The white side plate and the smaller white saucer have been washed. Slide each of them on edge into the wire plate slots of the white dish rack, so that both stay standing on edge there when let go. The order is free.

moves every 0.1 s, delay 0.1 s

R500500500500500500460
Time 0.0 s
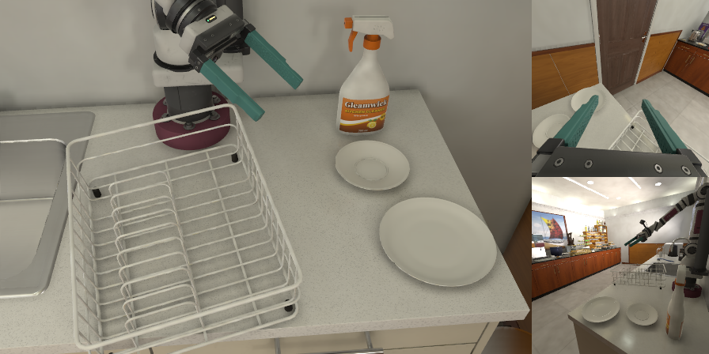C544 R503600391571547448442499419080

R503506500502500501460
R506516501506501502460
R510527505511502503466
R513535509515503504500
R515540514517503504500
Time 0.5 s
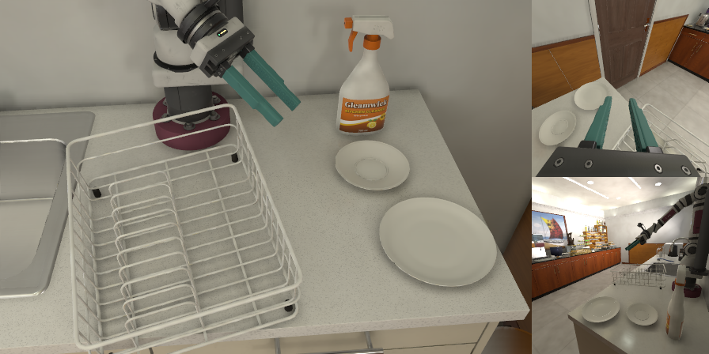C544 R507609392568556453440506420026

R516542519517504504500
R516541523518505505500
R515539524518504504500
R515537525518504504500
R514536526519504503500
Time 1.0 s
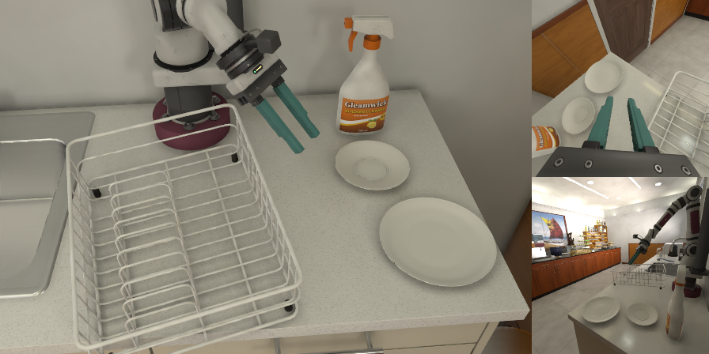C544 R515631403560574469433526431026

R513534527519504503500
R513533527519503502500
R513532526519503502500
R512531526519503502500
R511529525519502502500
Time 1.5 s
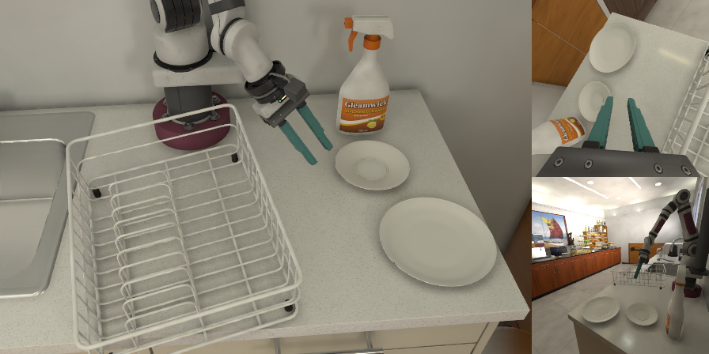C544 R522649417554584493426543448026

R511527524519502502500
R510524521516501501500
R509521517514501501500
R507517513511501501500
R507513509507500500500
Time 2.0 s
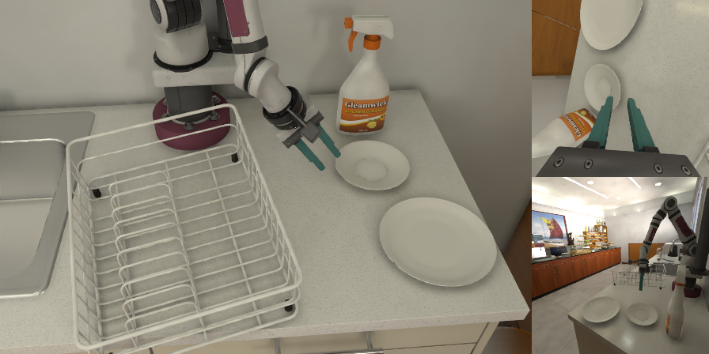C544 R528662429551584518423554465026

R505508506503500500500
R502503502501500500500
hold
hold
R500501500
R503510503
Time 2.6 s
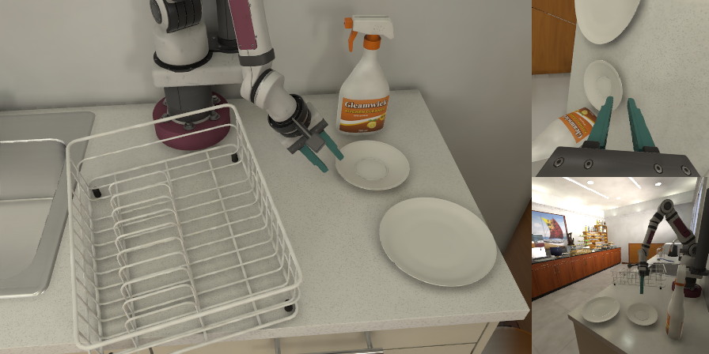C544 R529665431551583521423555468026

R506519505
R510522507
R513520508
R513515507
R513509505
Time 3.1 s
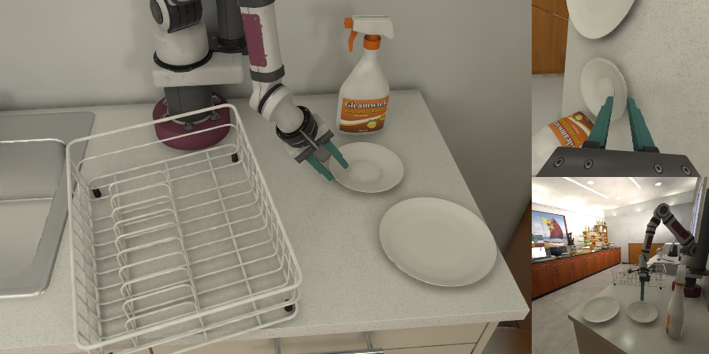C544 R533674434551583522423555468026

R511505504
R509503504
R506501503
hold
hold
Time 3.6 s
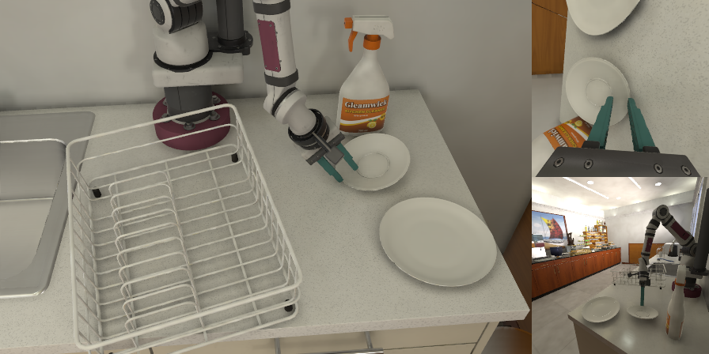C544 R538677436551584521423555468026

hold
R499496499
R498491499
R496490498
R493490497
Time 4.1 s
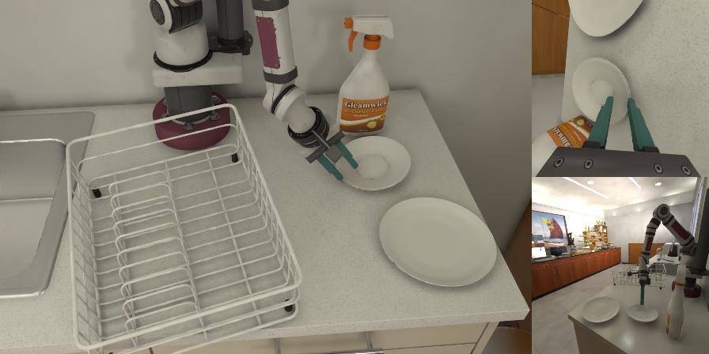C544 R538675436551583521423555468026

R488490495
R485492494
R483498494
R483504493
R488508495
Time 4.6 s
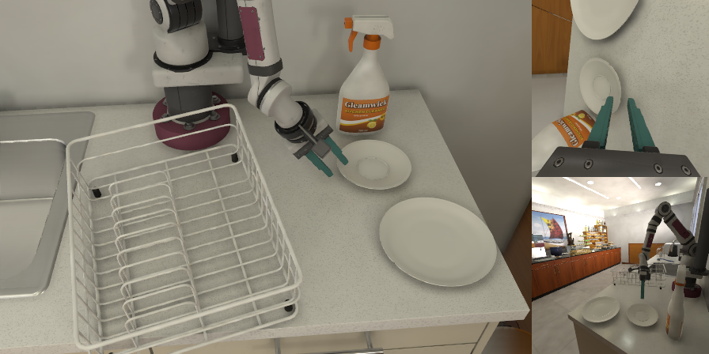C544 R531671433551583521423555468026

R494510498
R497507499
hold
hold
hold
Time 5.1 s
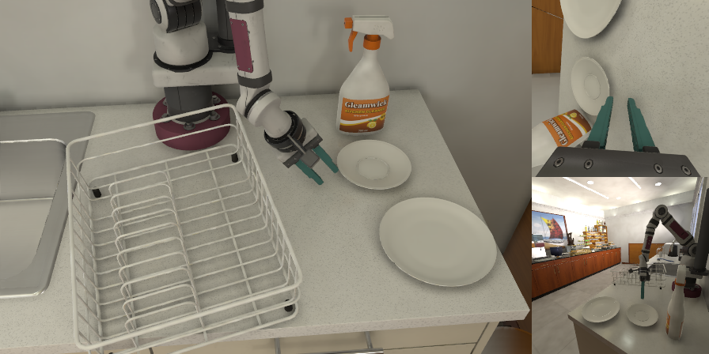C544 R528674432551583521423555468026

hold
R508502503
R516504506
R518505508
R517505508
R515503506
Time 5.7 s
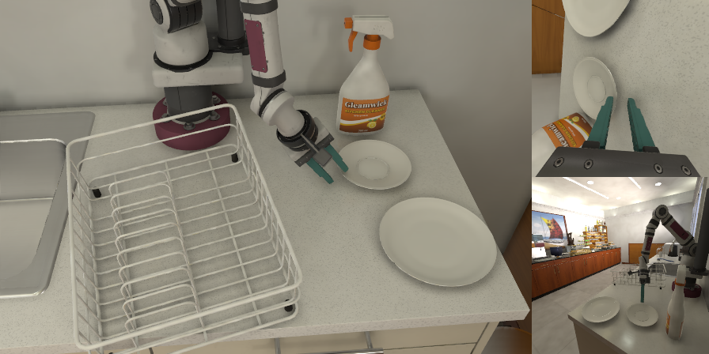C544 R534676434551584521423555468026

R512502505
R509501504
R507501502
R504500501
hold
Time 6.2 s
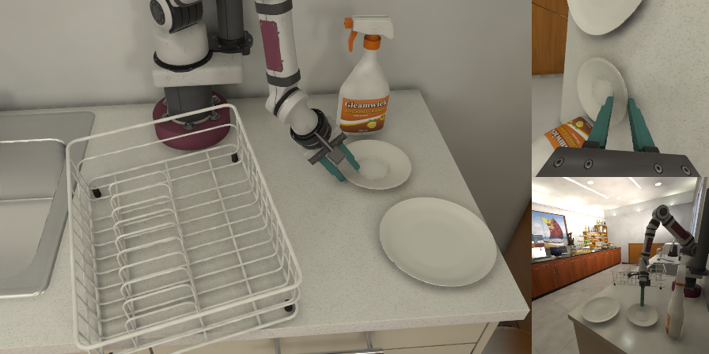C544 R539677436551583521423555468026

hold
hold
R500500500500500500474
hold
hold
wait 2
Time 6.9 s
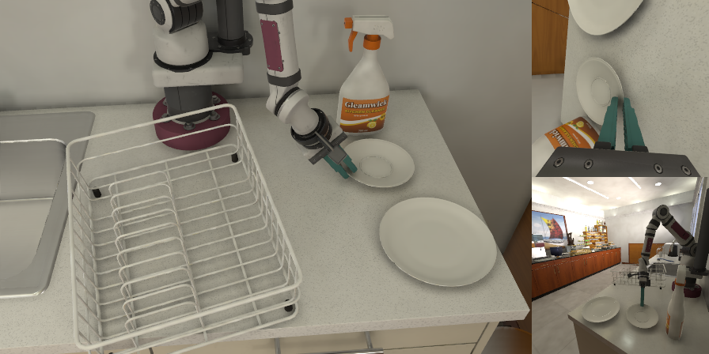C544 R539677437551583522423555468009

hold
hold
hold
R500493500
R501482501
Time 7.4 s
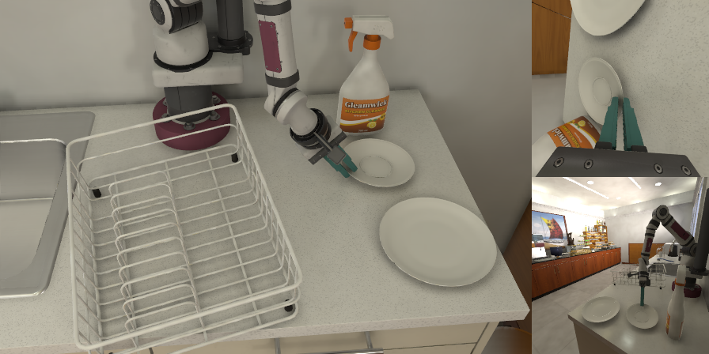C544 R540676437552582522424557468007

R503474502
R504469500498500502500
R497465489494497500500
R489463476489494499500
R480464469486492499500
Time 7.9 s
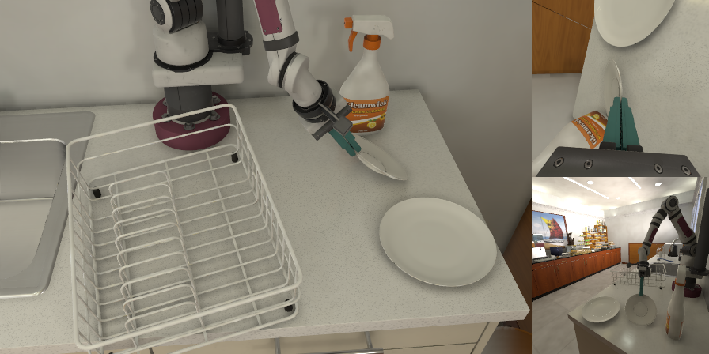C544 R539659434552583519425555462001

R473467468484491500500
R469470471484489501500
R469470474485488502500
R470468476486487502500
R470467478486487502500
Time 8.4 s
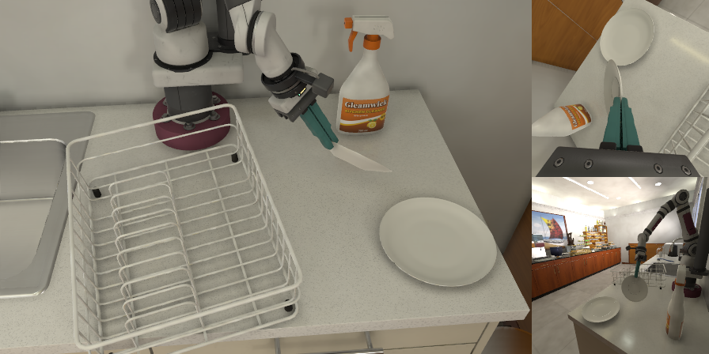C544 R525642418549587505435540435001

R471466479485487503500
R471465479485487503500
R470465479486487503500
R469466480486487504500
R467468480486487505500
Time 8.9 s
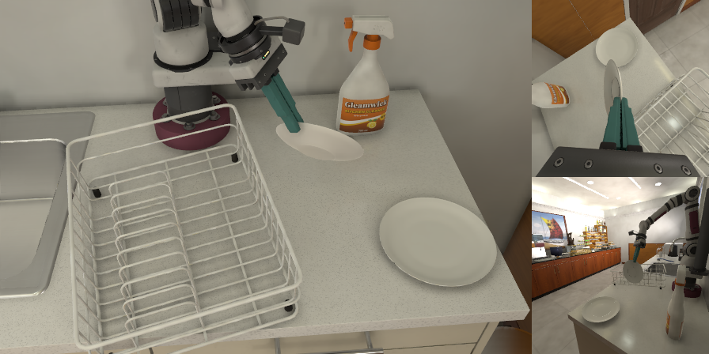C544 R509624407545589493453517414001

R466471481486488505500
R464475482486488506500
R463479484487488508500
R461485484488488509500
R460492483488488510500
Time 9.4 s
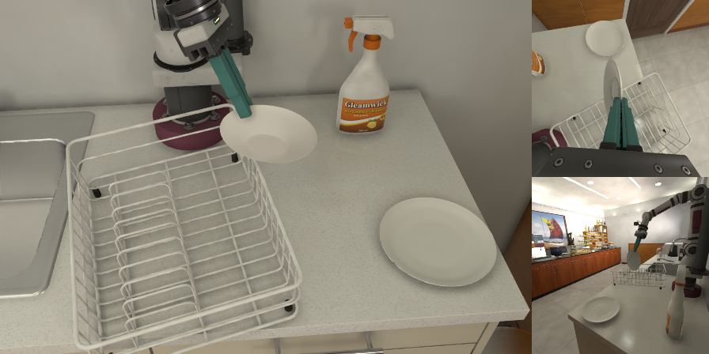C544 R490610397537591480474490404001

R459499484489487511500
R458504484490487512500
R456508483491488512500
R454511483491488512500
R453513483491488513500
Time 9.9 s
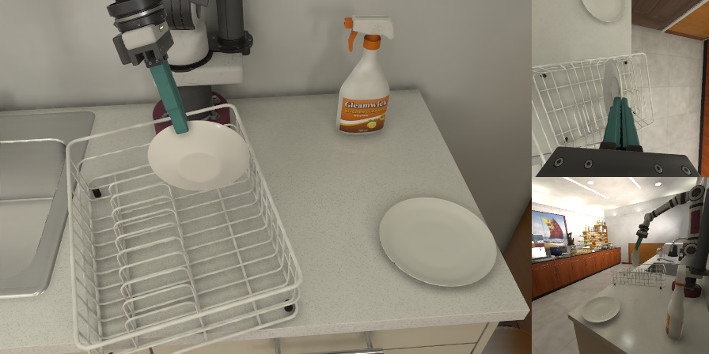C544 R467612388525592470501469405001

R454512484491489513500
R458511486492491511500
R464510489494493509500
R474510492496495506500
R484509495497497504500
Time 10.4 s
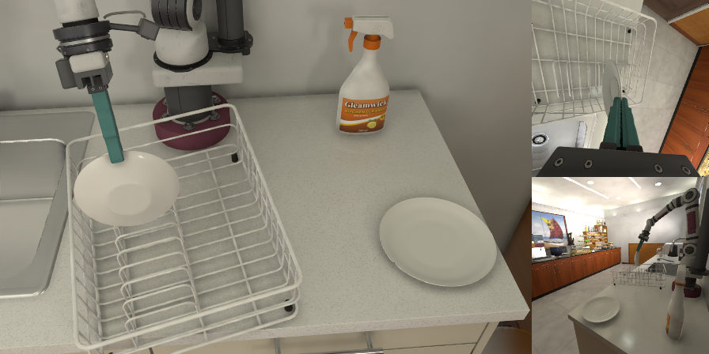C544 R446618380514591461524459412001

R492506498
hold
hold
hold
R502507498
R503515497
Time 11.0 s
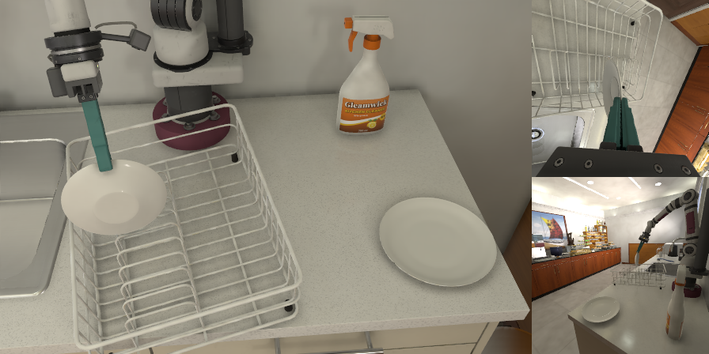C544 R443621379512590459526457413001

R502519500
R500520503
R499521503
R500521503
R500521502
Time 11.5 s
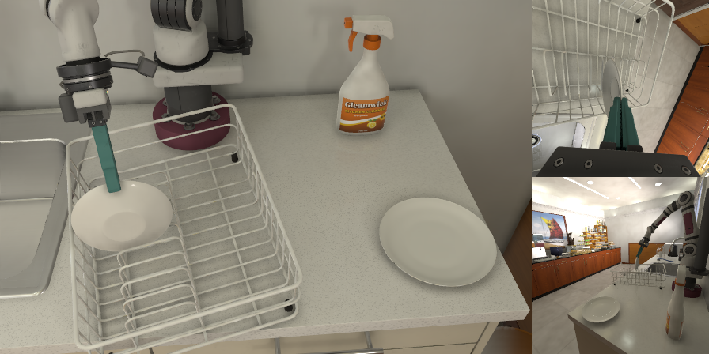C544 R444632380512590459526457413001

R500519500
R501515500
R501512500
R500509500
R500506500
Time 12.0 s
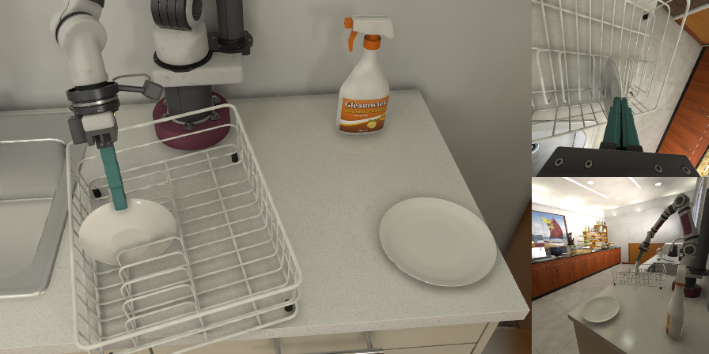C544 R444641380512591459526458413001

R500503500
hold
hold
R500500500500500500525
hold
hold
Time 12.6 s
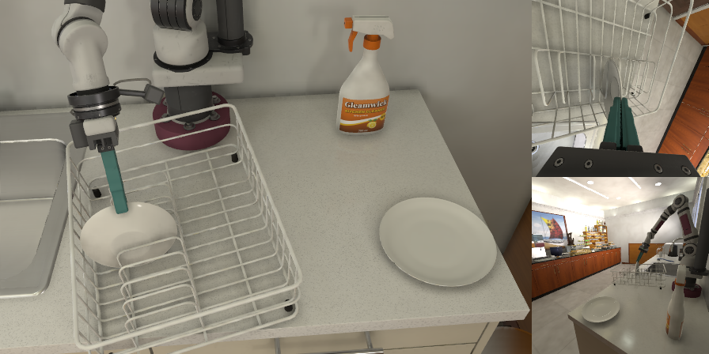C544 R444642380512591459526458413006

hold
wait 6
R500500501
hold
hold
hold
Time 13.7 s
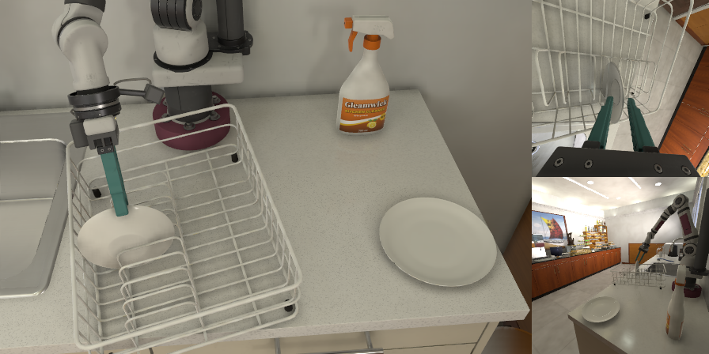C544 R444642380512591459526457413026

R499491504
R498482507
R498477507
R501476506500499500500
R512480505499495501500
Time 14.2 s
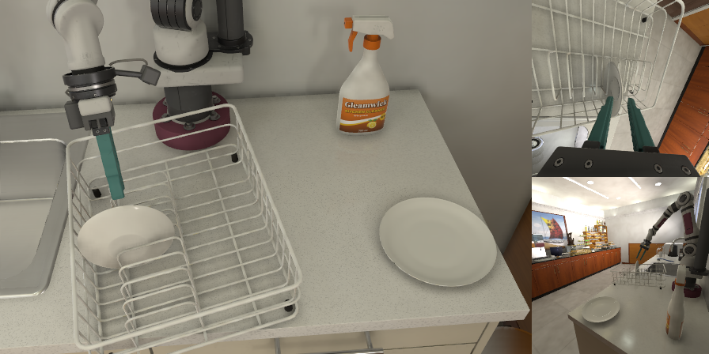C544 R443635383512590459526457413026

R525485505498490501500
R538491503498485500500
R547496500498482498500
R552500499498481497500
R553501498498481497500
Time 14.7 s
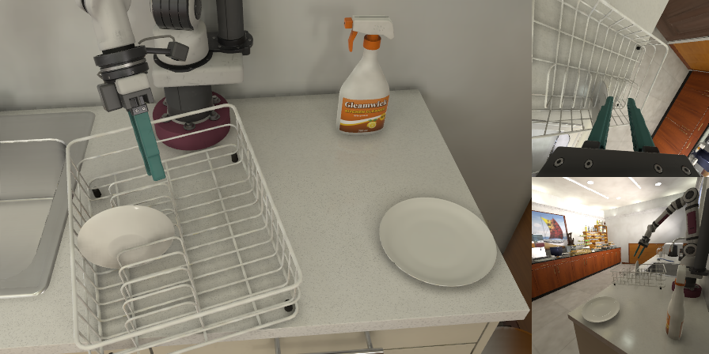C544 R461629384522589460546454424026

R553503498498481497500
R552504499499481497500
R550507499499481497500
R549509500499481497500
R548512500499481497500
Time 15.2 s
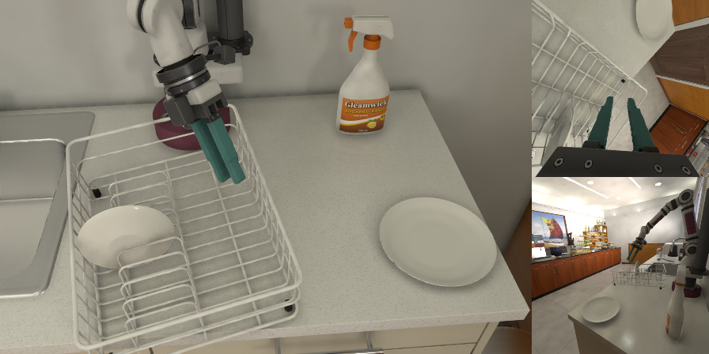C544 R488631384537587468567451444026

R548515501499481497500
R548518502499481497500
R548520503499482497500
R548523504499482497500
R548526505499481497500
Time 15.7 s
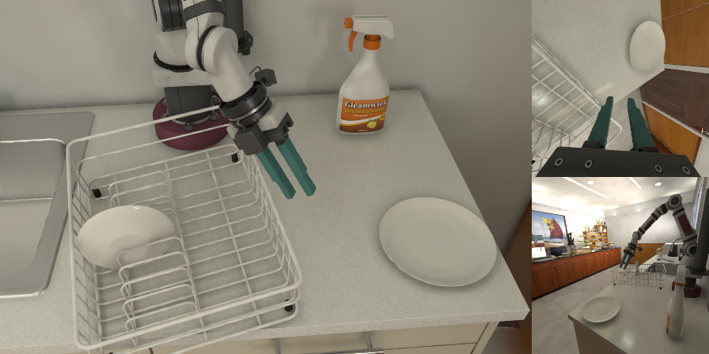C544 R514641385549586482580448470026

R546530505499481497500
R542533505500482496500
R535535504500483496500
R527537502500484495500
R518536500500486495500
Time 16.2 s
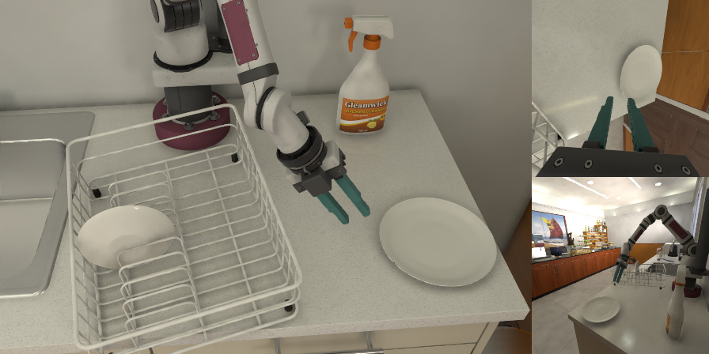C544 R536658388556583500583444498026

R510532499499488496500
R505525499499492497500
R502518499499495498500
R501509500
R500503500
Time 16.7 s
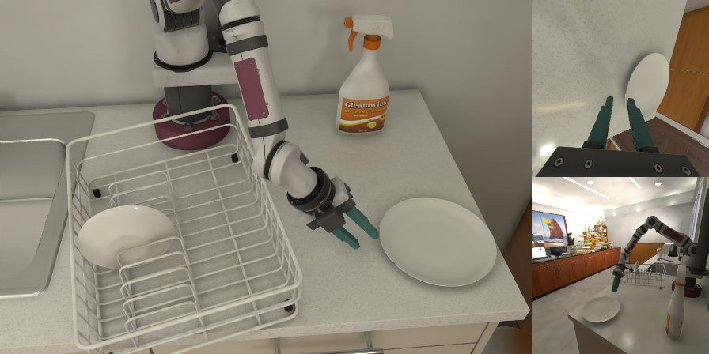C544 R540671388560580509579440512026

hold
hold
R507506501
R514512501
R518513502
R519510502
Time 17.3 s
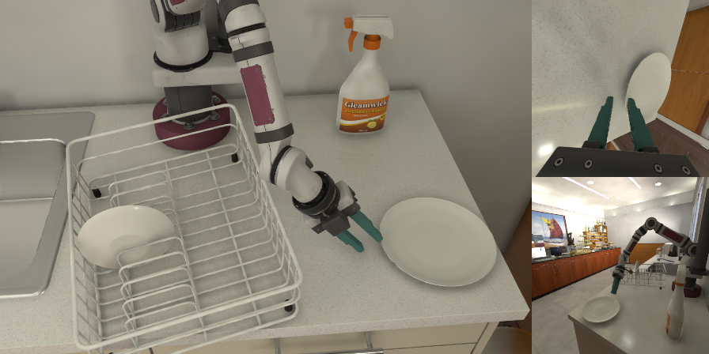C544 R543674388560580509579440512026

R517506503500500500500
R514503502
R511501501
R508500501
R505500501
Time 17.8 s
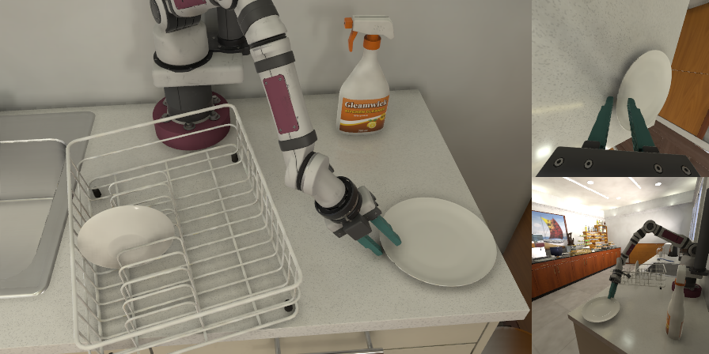C544 R551677390560580509579440512026

hold
hold
hold
R500500499500500500474
hold
hold
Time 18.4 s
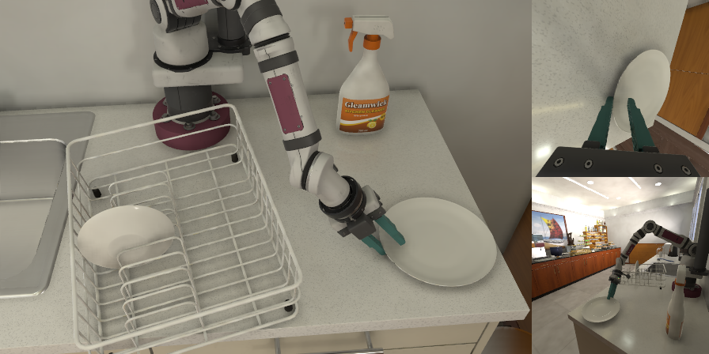C544 R553677390560580509579440512026

hold
hold
hold
hold
R499502501
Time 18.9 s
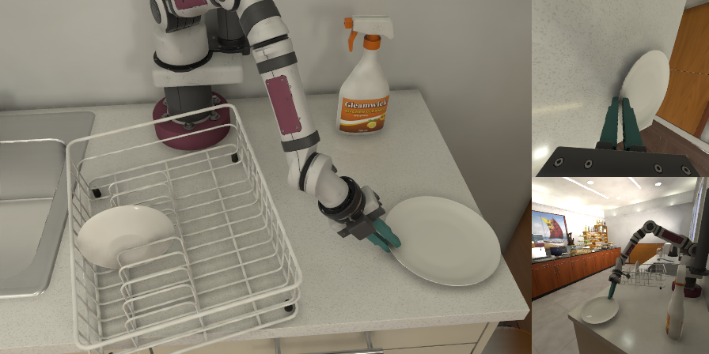C544 R553677390561579509578438512006

hold
hold
R499493500
R500483501
R502476501
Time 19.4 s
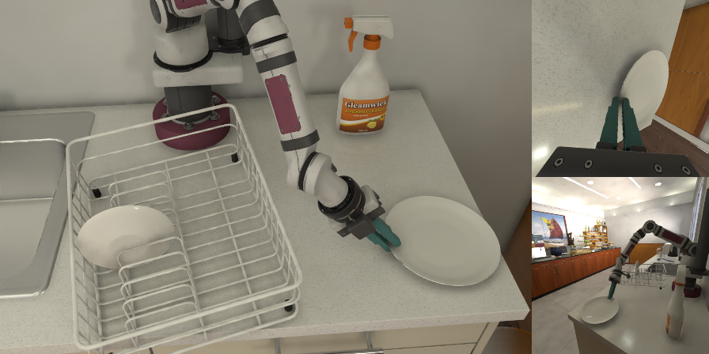C544 R553675390561578509578438512006

R503472501
R504466501499499503500
R503461499497498502500
R493460495492495503500
R482460491488491504500
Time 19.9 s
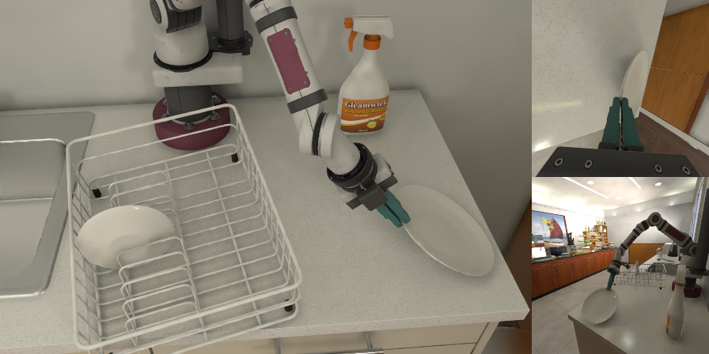C544 R554659390559581508579441514003

R476463490486489505500
R474465489486489505500
R472465489486488505500
R471464490486488505500
R470464490486488505500
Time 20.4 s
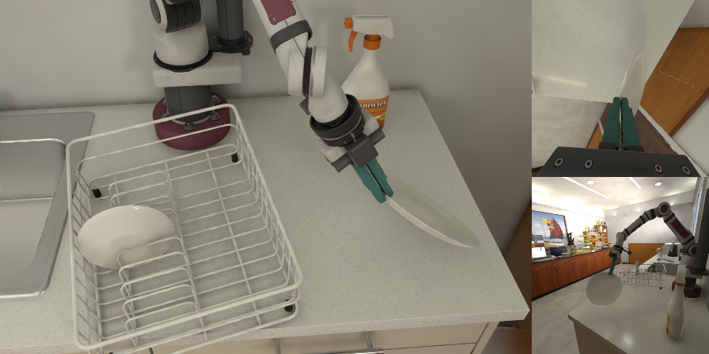C544 R542639385549587498579457543003

R469464489487488506500
R468464489487488506500
R467465489487488505500
R466466489487487506500
R466467488487487506500
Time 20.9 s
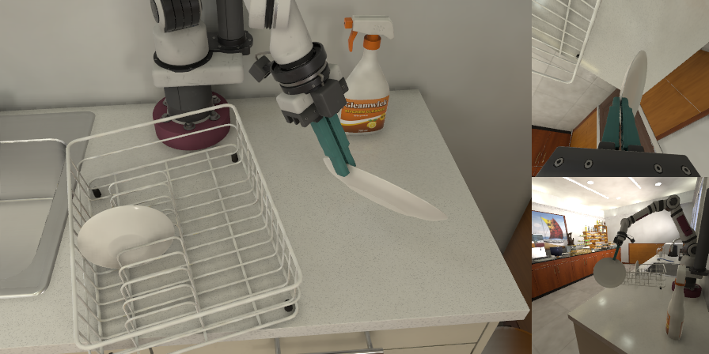C544 R524620379540591486570480569003

R465469488487487506500
R465472489487488507500
R464474490488488507500
R464477490489487507500
R464480490488487508500
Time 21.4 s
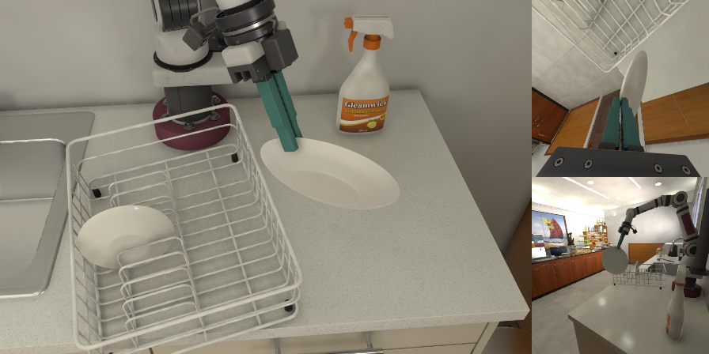C544 R505604373532591474552506585003

R463483490488487509500
R463487490489487509500
R463491490490487509500
R463496490490486510500
R463500490491486510500
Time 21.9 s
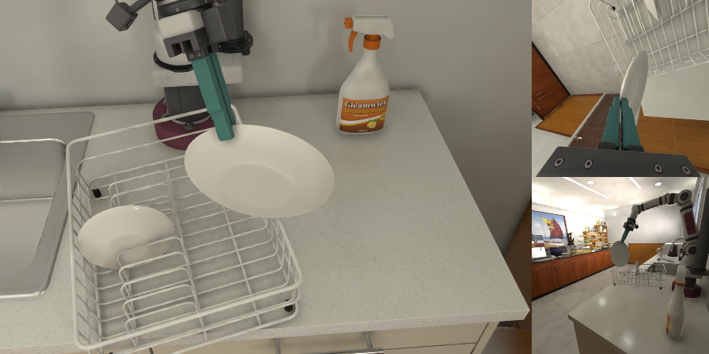C544 R486597367526589462527531591003

R463504490491487510500
R463507490491487511500
R464510490492487511500
R467512491493487511500
R471512493494489510500
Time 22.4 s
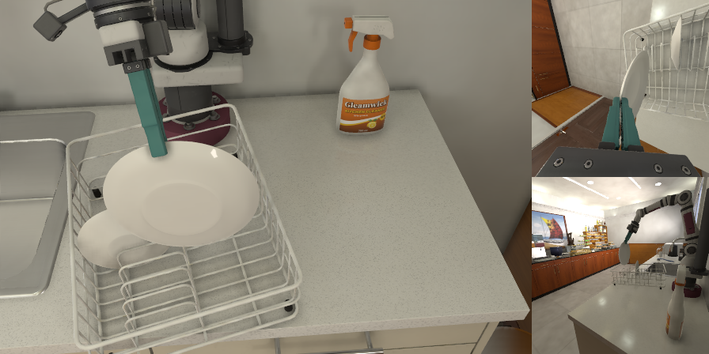C544 R466599362519586453497548588003

R477511495495491508500
R484511496496494505500
R490510498498496504500
R495506499499498502500
hold
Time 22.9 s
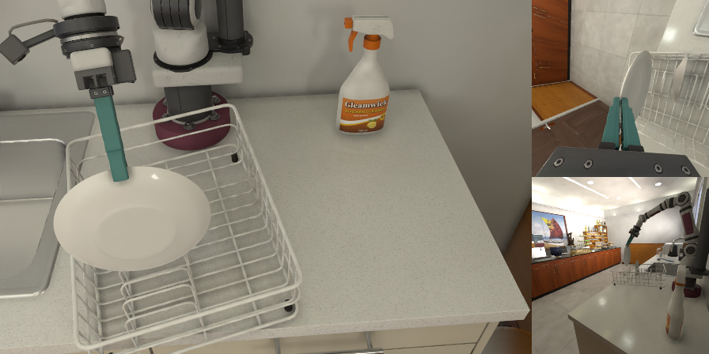C544 R455606359515585449477553581002

hold
hold
R502506500498499500500
R503514500496498500500
R502519502497498500500
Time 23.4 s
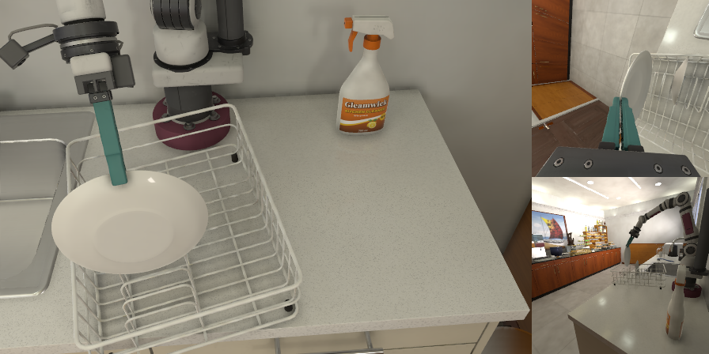C544 R455608358515584448476554581002

R501522503
R500524503
R500524503
R500523503
R500522501
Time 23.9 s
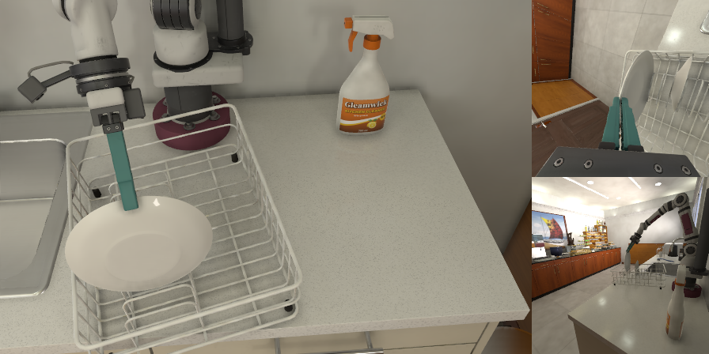C544 R456620359516583446475556579002

R500518500
R501515500
R501510500
R500507501
R500504501
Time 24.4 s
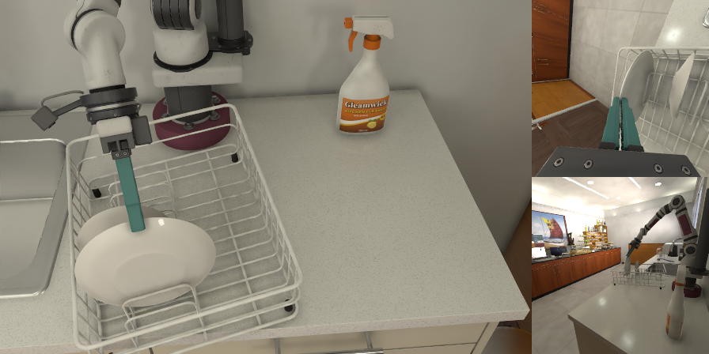C544 R456630359516583446475556579002

hold
hold
R500500500
R500501500500500500524
hold
hold
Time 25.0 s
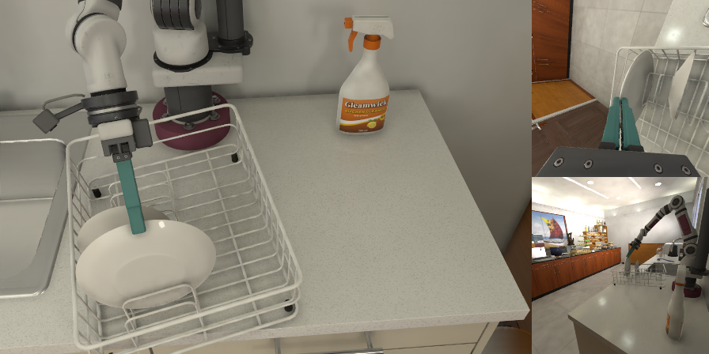C544 R456631360516582446475557578002

hold
hold
hold
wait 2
R499491504
R498482509
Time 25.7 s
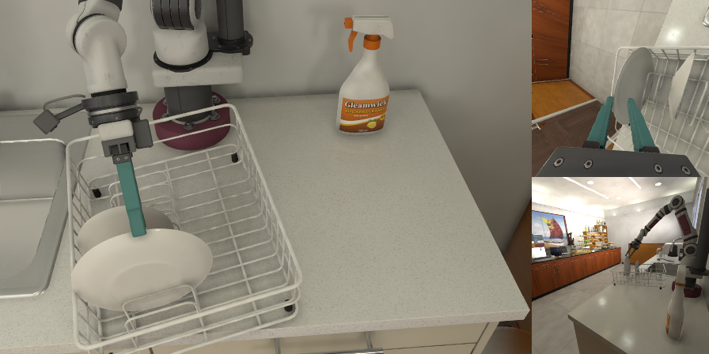C544 R456631360516583446475556579026

R497477510
R497475509
R498470512
R500465516
R500466517
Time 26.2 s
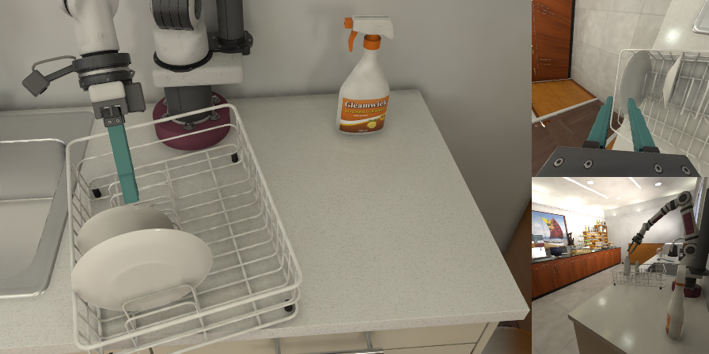C544 R455618365516582446475557578026

R501471517
R501478515
R501485511
R501493505
hold
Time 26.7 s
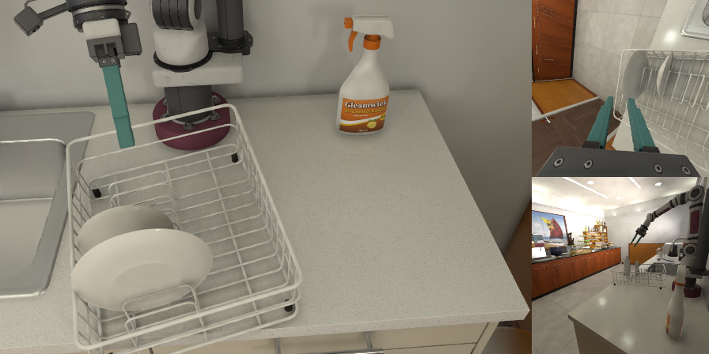C544 R455604373516582445475557578026

hold
hold
hold
hold
hold
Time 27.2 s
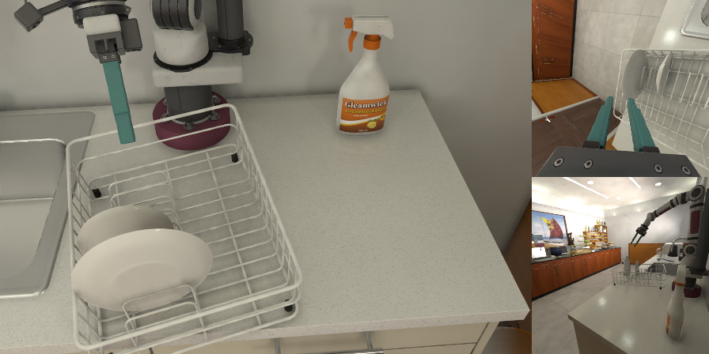C544 R455603374516583446475556579026

hold
hold
hold
